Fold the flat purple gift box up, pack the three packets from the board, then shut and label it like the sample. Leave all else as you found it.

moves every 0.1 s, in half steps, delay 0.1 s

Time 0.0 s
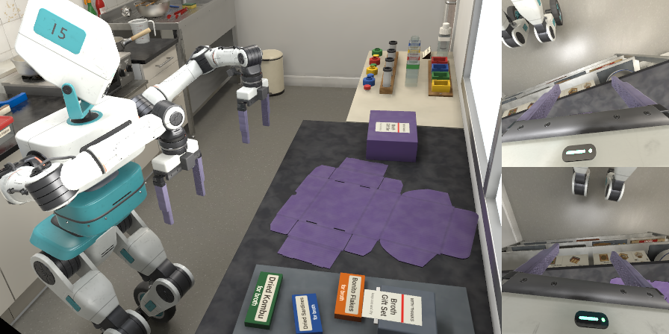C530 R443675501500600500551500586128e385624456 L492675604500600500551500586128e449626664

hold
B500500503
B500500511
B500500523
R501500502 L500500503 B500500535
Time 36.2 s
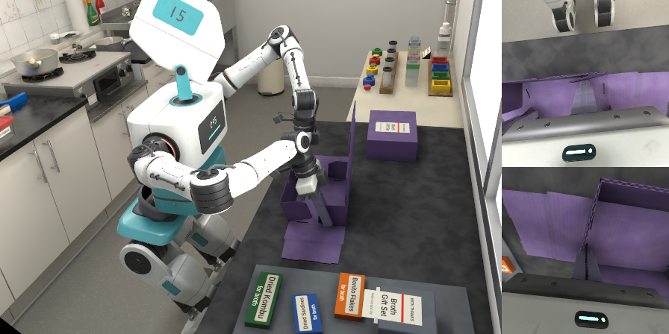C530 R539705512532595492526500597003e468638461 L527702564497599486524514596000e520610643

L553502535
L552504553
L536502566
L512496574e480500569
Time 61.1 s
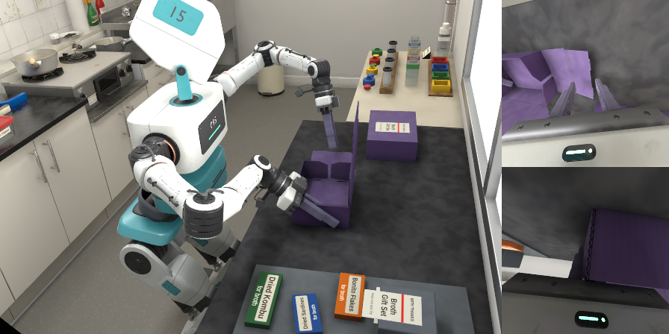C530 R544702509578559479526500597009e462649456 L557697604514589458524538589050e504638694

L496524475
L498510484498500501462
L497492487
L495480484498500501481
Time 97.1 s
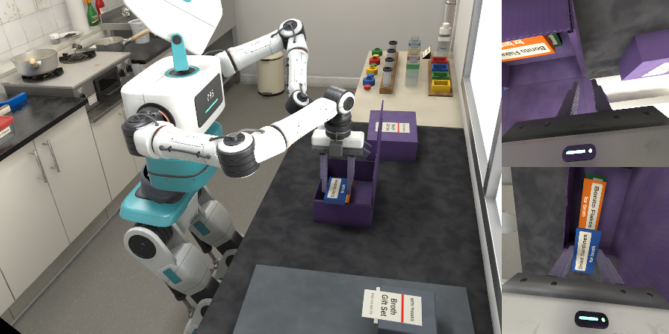C530 R547681524499600500596501472055e487624482 L578680566578557476530500595030e528606649

R537516618
R524546580
R511576537
R505572509
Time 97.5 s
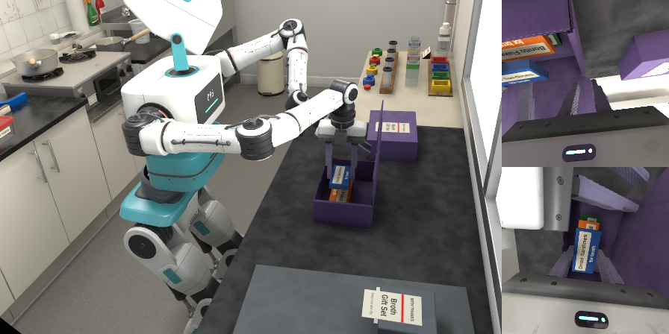C530 R553690542499600499596500472055e493628497 L578680566578557476530500595030e528606649

R501550502
R500522500
R499508498
hold
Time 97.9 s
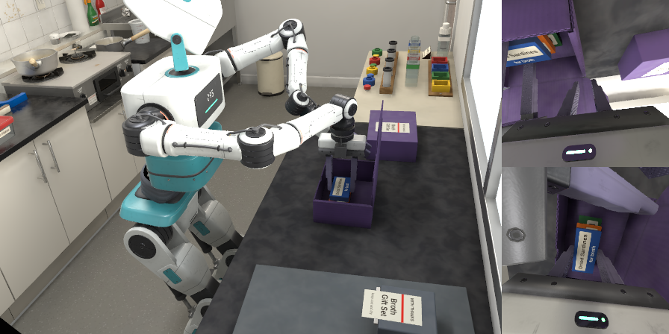C530 R553697542500600500596500472055e493631496 L578679566578557476530500595030e528606649

hold
R499502498500500500515 L507494509505526503524
R499494498 L515488519513552507500e471492599
R500460500 L517484528515562506500e462504614
R502426499500500500497 L514486525514560505500e462498588
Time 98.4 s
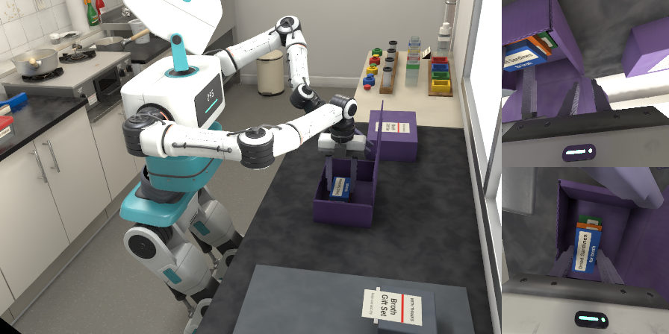C530 R552695542500600500596500472056e493629496 L580678569569562461552495585030e523606665

R496430488502502499497 L509486518512550503500e470480546
R491454479504502499497 L507488512510538503500
R492468471504502499500 L506492511508530501500e484470505
R492468471505500496500 L507492512508528501500e491486507
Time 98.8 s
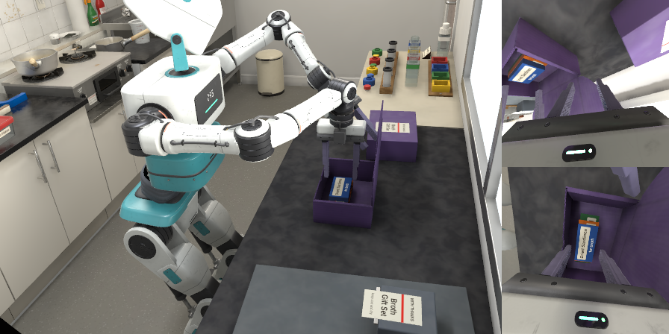C530 R552683540501600501596500471069e492625493 L582676572552567447576491564054e518602672

R487474464505502496497 L508492514507528502500e497512515
R483482455508502497497 L508492514508530504500e503540523
R483490450508502497500 L505494513510534503500e506556523
R484490447508502497500 L504494515510536503500e508556517
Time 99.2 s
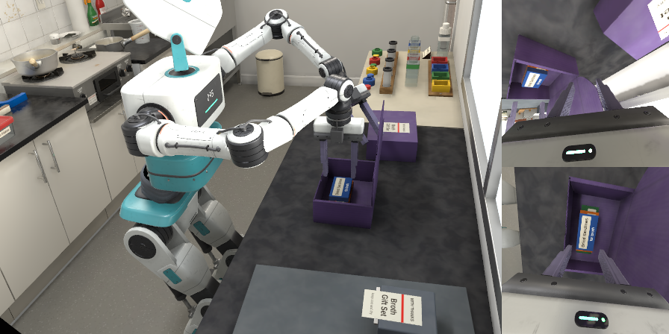C530 R549677530504600506595498470061e486624480 L584674576537571440589490544054e517607676

R477484432511504494497 L506492521511544504500
R469480412514504492500 L509488528514554505500
R467478399515504490500 L509484531515562503500
R471476398517504492500 L510484533515562503500
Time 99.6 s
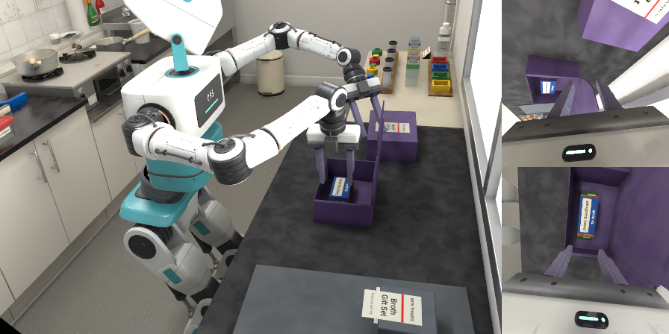C530 R543674514510598515594495467064e472625463 L586671581513577438599490509054e522615672

R499472404517506492500 L506490523510542503500
R531466413518506491497
R563462428515506490500 L501500504
R582464443515506490497 L502500503502500499500
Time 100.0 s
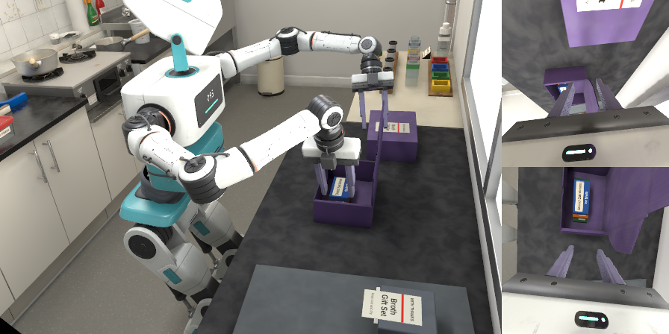C530 R546667493518595527592494462058e466626458 L586669585496581441598493484054e525616665

R564476468
R527492489
R506498501499500498500
hold
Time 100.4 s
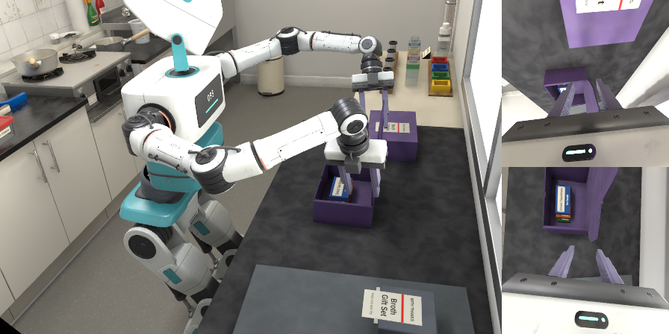C530 R556663488521592532591493460055e471624462 L587669585496581441598492483054e526616665

hold
hold
L498500501
L497498502
hold
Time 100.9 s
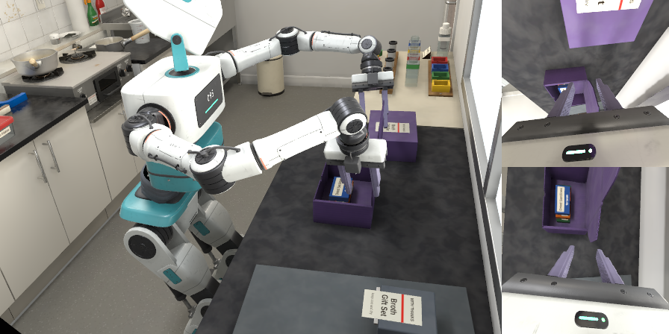C530 R556663488522592532591493460055e471624462 L586669585497581441598492483054e525616665

hold
hold
R513500520501502504500 L503498475502506506500e514494459
R524498540503504508475 L505498451503512508476e526496423
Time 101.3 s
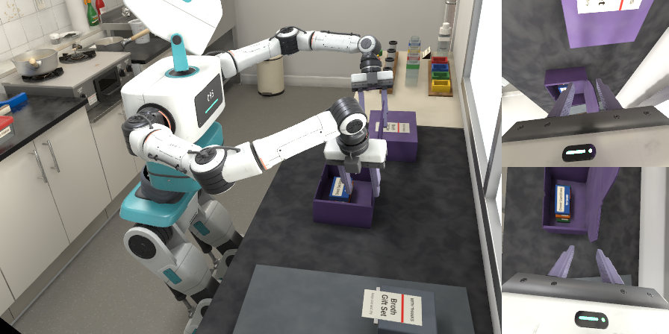C530 R556663488521592532591493460055e471624462 L586669585496581442598493483054e525616666

R525500544502504506500 L501500449502510506500e521496433
R517500535 L493502462e510498467
R509498521 L494496479e503500490
hold
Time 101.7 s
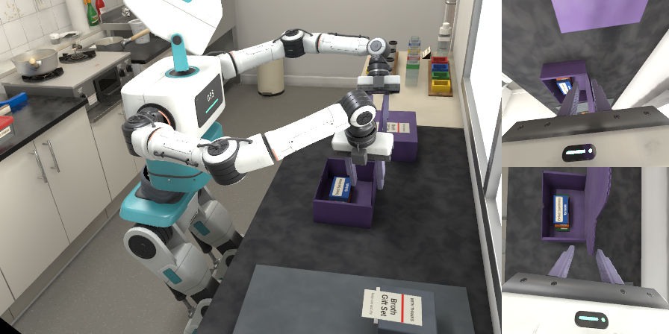C530 R561662497519593533591497458040e477623469 L586669575490581443597497477030e529615653

hold
R500500500500500500470 L500500500500500500470
hold
R500500500
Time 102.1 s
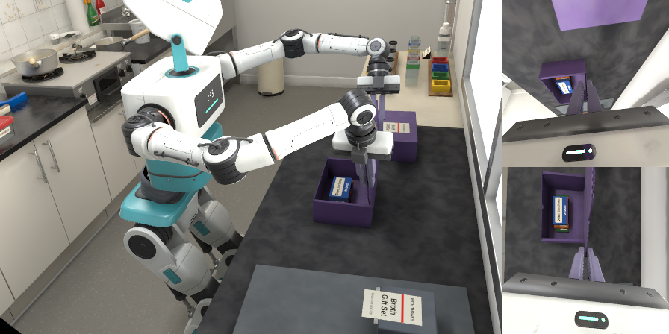C530 R561662497519593533591497458003e477623469 L586669575490582443597497478003e529615653

hold
hold
hold
R492502503499514496500 L491502502499482496500
R483502508499528493500 L480504503497464492500
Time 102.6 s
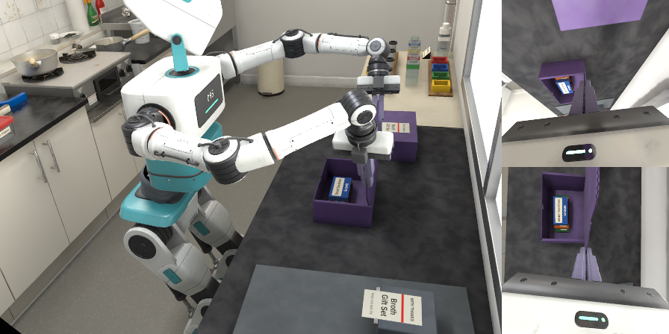C530 R561663497521592532589496455002e475623467 L586669575494581442598496483002e528615657

R477504510500534490500 L471506505495456491500
R479504512501534492500 L472506504495456494500e463472570
R480504513503542495500 L473506501496452498500e465456546
R481504518505552496500 L473506498496448501500e468448527
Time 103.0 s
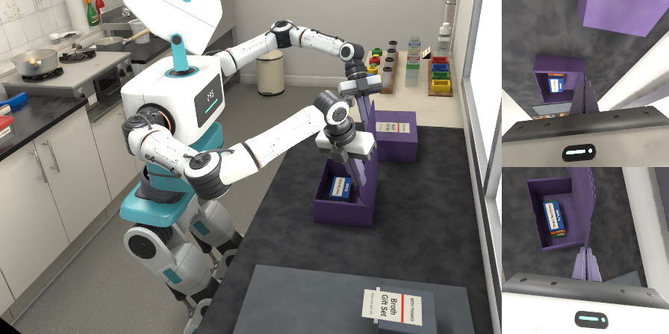C530 R556663500535590524573490432002e466626458 L580669575519578440598490518002e520608673

R482504519506554495500 L473506495496446501500e473442508
R485504520506550495500 L475506491496450501500e481444492
R486504518505546496500 L477506490496454501500e492462483
R488504520506544495500 L478508492495458504500e503486485
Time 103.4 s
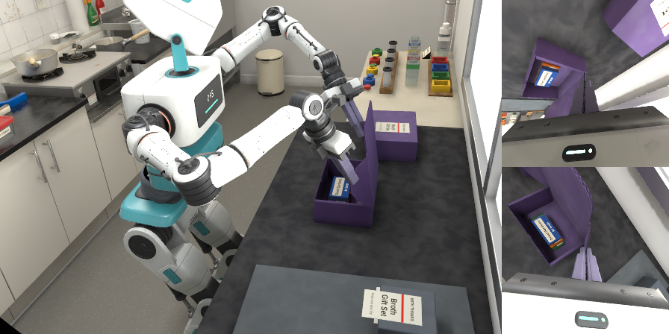C530 R553664504546588512542490410002e462626455 L575670574542574448584490553002e515598674

R489504521506546495500 L479510489494456502500e516508482
R491506525507552492500 L479510486493448501500e529526469
R492506529508556491500 L478512482490442500500e541542452
R493508531510560490500 L481512479489440499500e546536429
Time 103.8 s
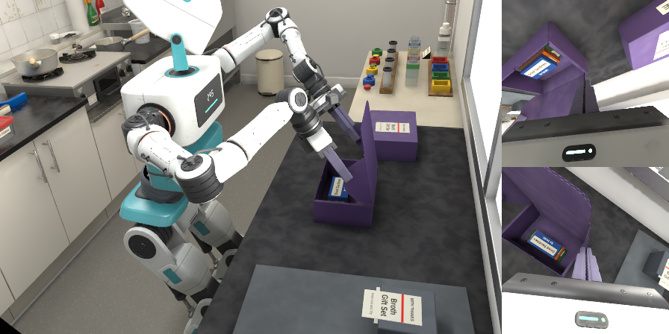C530 R550665509553584497504494400002e465625457 L570671571561569462558494581002e520603668

R495510532510562487500 L483514478486440498500e542518404
R491514527507550479500 L484518482484450490500
R486520521502532473500 L483524491485466481500
R481526512495516468500 L483528498487484474500
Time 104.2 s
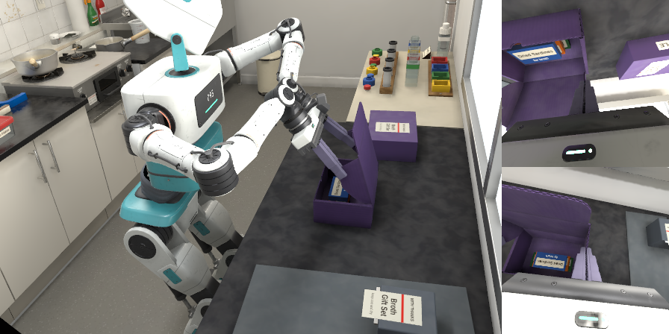C530 R548668515562575479468501405002e471627463 L566673567579558479525502597002e528608650

R481530508493504468500 L485530504489496470500
R481530505488496469500e487528493 L488530507494502469500e512542470
R482530504488496471500e489528493 L492530506495502471500e511540469
R488520501492496481500 L495522504496502482500e507528479
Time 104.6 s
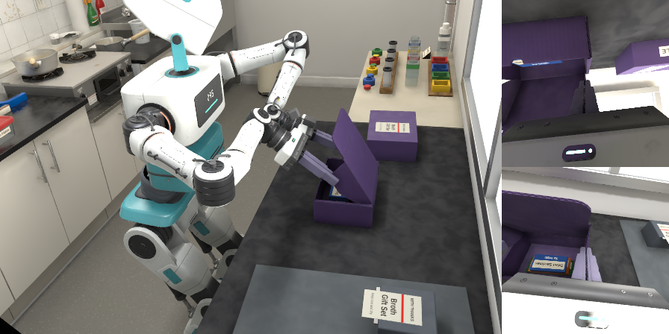C530 R544674516579556474468502405002e469634461 L563679567590535475526503597002e531617642

R496510501
hold
hold
R500502500503500500528
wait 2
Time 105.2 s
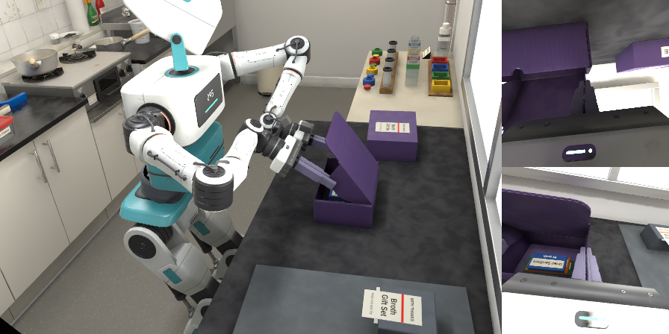C530 R543675516581553474469502405002e469635461 L563679568591531474526503596002e532619641

hold
hold
hold
R500498500500500500500
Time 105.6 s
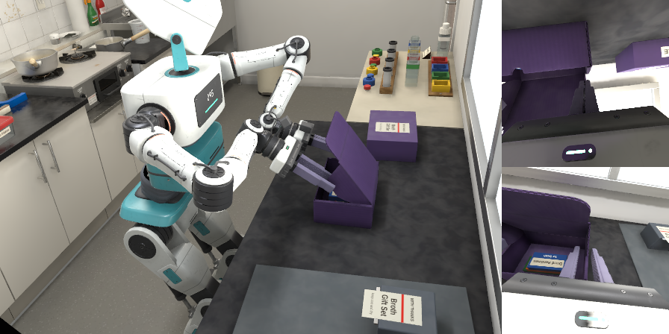C530 R543675516581553475469502405030e469635461 L563679568591532474526503596002e532619641

R479486506
R451466515498500501531
R450452501493482513500
R471448472482458529500
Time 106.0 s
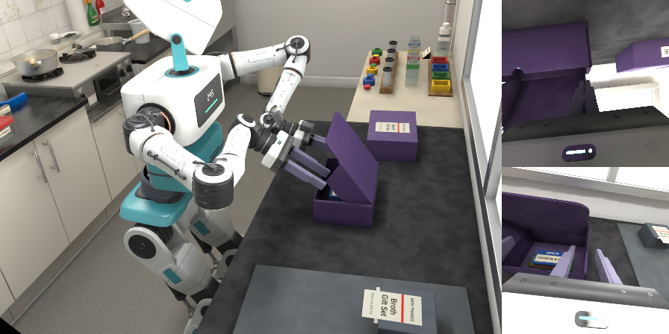C530 R536669517580556477474498404061e467631459 L563679568591532474526503596002e532619641

R487450451477444538500e383414434
R498454448478442540500e390414454
R506454452478442540500e424434478
R512458463476440541500e473452498
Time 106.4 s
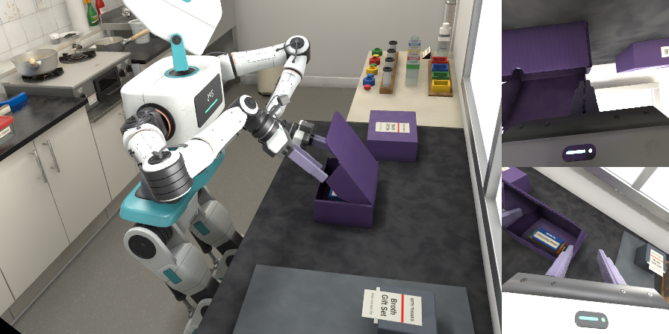C530 R535658506566575497518480404061e445615449 L563679568591532474526503597002e531619641

R520460477475436543500e522464516
R531464494475432545500
R538466506473432547500
R541466514473434544500
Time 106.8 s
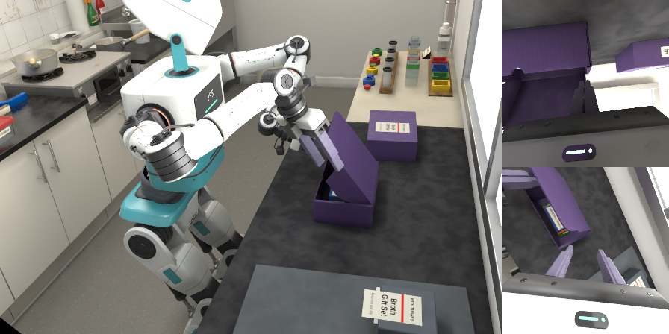C530 R541650504537593507568479430061e458607457 L563679567591532474526503597002e532619641

R542468515475438540500
R544476534479446534500
R548482559481456530500
R548494587486472518500
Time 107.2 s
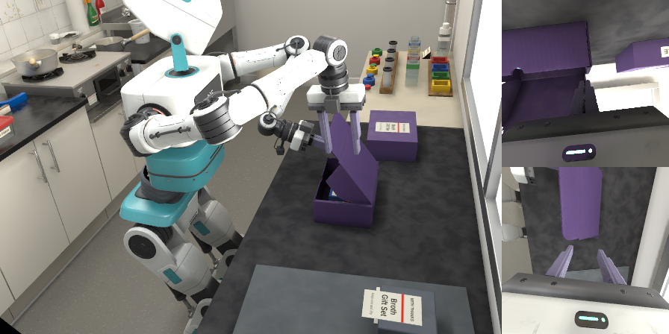C530 R550644512507600501594494466061e480600482 L563679567591532475526503597002e531619641

R541506605494488505500
R517514580
R486516541
R470522513
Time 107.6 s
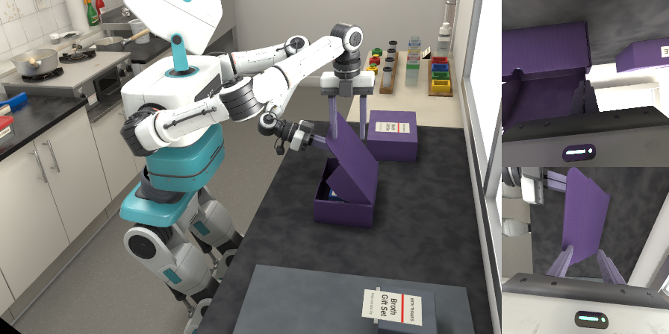C530 R553646529505600498596495472061e487599495 L563679567591532474526503596002e532619641

R469530506
R475540507 L502504503502498503500
R481546505
R490548500
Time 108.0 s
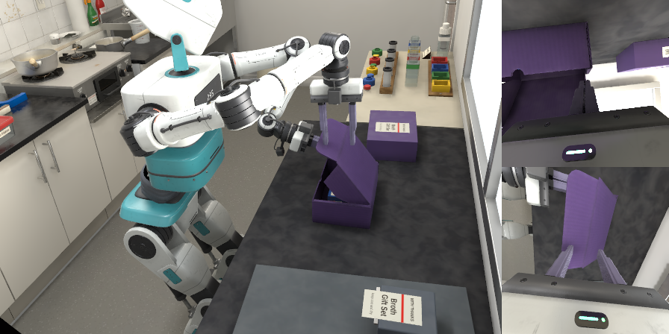C530 R548653531506600499596494471060e485602488 L562680567591531473527503596002e532619641

R500548497500500503497
R506544495498500501500
R512540493498500497489
R515534493497500492500
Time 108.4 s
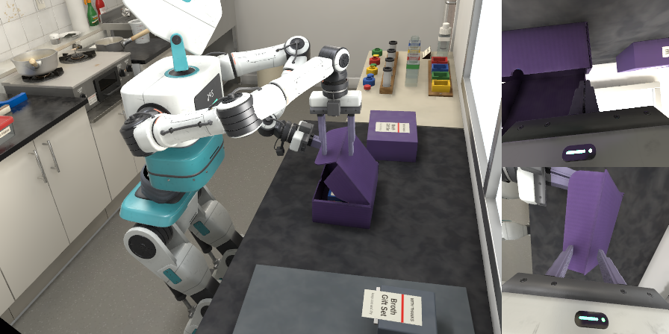C530 R548661531505600498596494472050e486606487 L563680568591531474526502596002e532619641

R517528492496500488489 L500504500
R517522492496500485500
R515524493495500484500e489498483
R512522493496500488500
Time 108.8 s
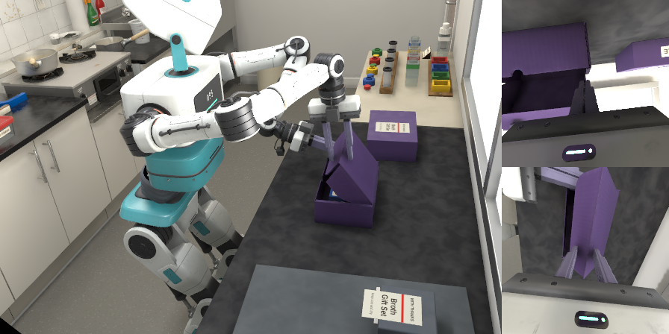C530 R551664530516599495595483472040e484606484 L563680568592531475526502597002e532619641

hold
hold
R505512496 L500502500501500504522
hold
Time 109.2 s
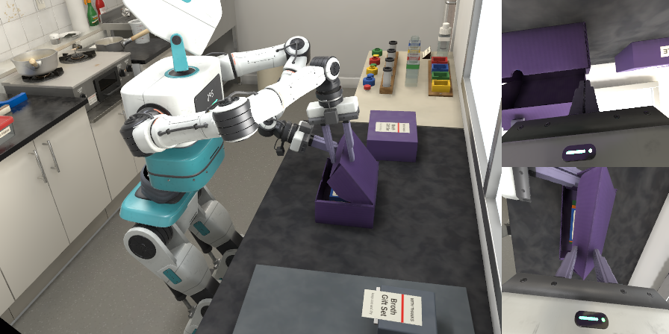C530 R552664530518598495594481472039e484606483 L563680568592531475526502597002e532619641

hold
hold
hold
hold
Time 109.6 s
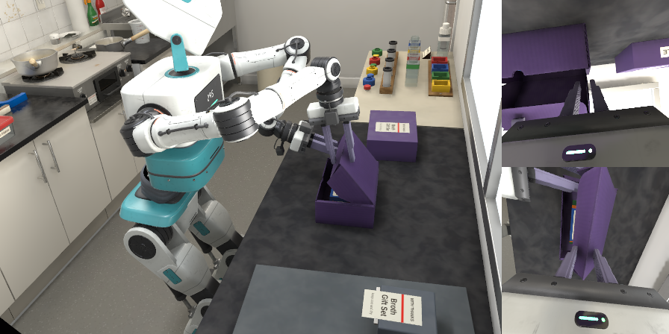C530 R552665530518598495594481472040e484606483 L563680568591532475526502597024e532619641

hold
L488500504500500503500
L471500508502500506500
L464500513505500513500
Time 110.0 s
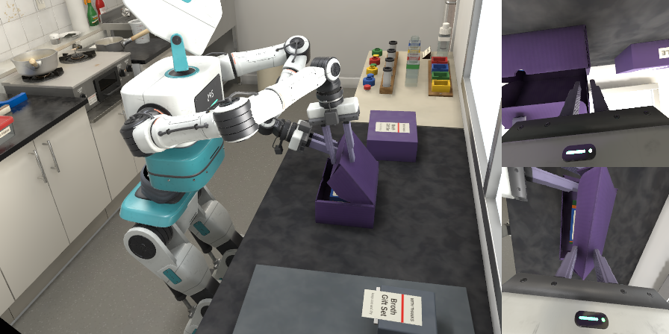C530 R552665530518598495594481472040e484606483 L559680569590535475526502597024e531619642

L468500517507500522500e493474521
L486496541509500531500
L510490571511500537500
R496516498496502488500 L532480587512500541500e445452640
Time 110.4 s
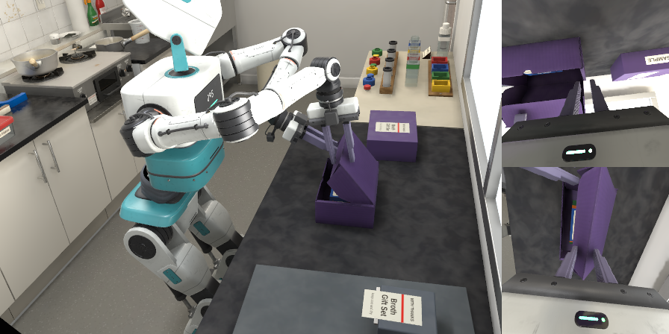C530 R552665530518598495594481472040e484606483 L556678578581555478525501597024e527611657

R486528501490502475500 L544470582513500543500e435454625
R480536503488500466500 L534474553509500531500e454472577
R480540503489500463500 L513488520503500513500e481490528
R480542503488500461500
